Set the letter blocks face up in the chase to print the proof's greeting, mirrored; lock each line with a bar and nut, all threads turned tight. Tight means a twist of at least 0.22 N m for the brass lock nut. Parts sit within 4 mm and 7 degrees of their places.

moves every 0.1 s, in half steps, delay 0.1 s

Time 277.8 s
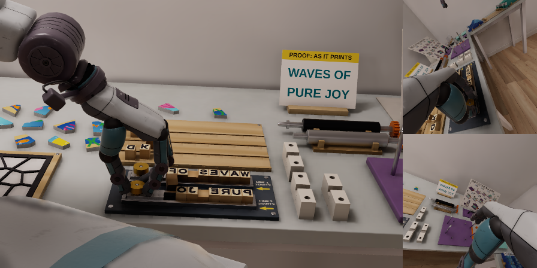C527 R593549418500600500538500593119t521486652i530630654m506630655e608547295 L476617441500600501402500479014t524460653i534425654m508427653e343527423

L503502495498560501500
L503502495498550501500
R503500497 L502498499500498500500t494473490
hold
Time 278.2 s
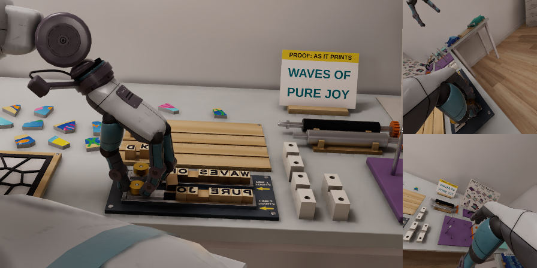C527 R593549418500600500538500593119t521486652i530630654m506630655e608548295 L476617441501600501402500521013t527460653i534424654m508428653e343542426

Lt492472489m500506497
hold
hold
L505500496498506501500
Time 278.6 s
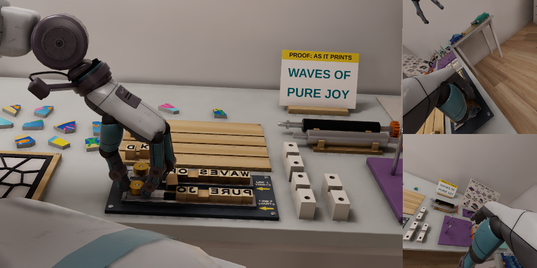C527 R594549418500600500538500593119t521486652i530630654m506630655e608548295 L476617441501600501401501512014t525460653i534424654m508427654e341541425

L506500495498512501500
R500500500 L506500495498518501500t493473489m500508496e514504507
L505500496498522501500
L502500499500500500500
